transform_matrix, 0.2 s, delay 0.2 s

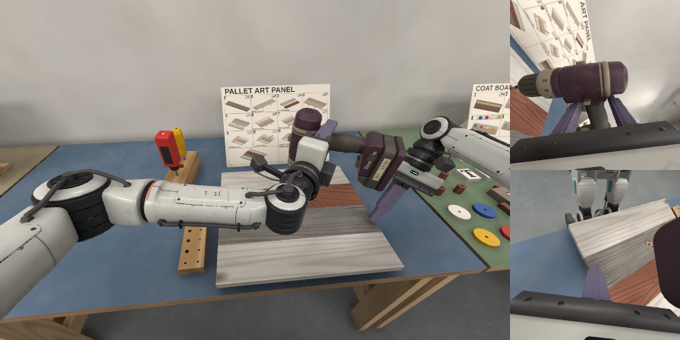R 503 -333 52, -29 41 -87, 48 85 24, 0. L 578 -175 261, 87 -50 -4, 3 -2 100, 59. Base. Head 0 40. Camera 154 0 516, 77 0 -64, 0 -100 0
right matrix: -0.830 0.478 -0.288 0.503 0.346 0.846 0.407 -0.333 0.438 0.238 -0.867 0.052; gripper: 0.000
left matrix: 0.501 0.027 0.865 0.578 0.866 -0.023 -0.500 -0.175 0.007 0.999 -0.035 0.261; gripper: 0.059
base: 0.000 0.000 0.000
head: -0.001 0.699

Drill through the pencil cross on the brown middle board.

right matrix: -0.831 0.476 -0.288 0.503 0.346 0.847 0.403 -0.333 0.436 0.235 -0.869 0.048
left matrix: 0.498 0.045 0.866 0.581 0.867 -0.007 -0.498 -0.173 -0.016 0.999 -0.043 0.254; gripper: 0.049
head: -0.002 0.699
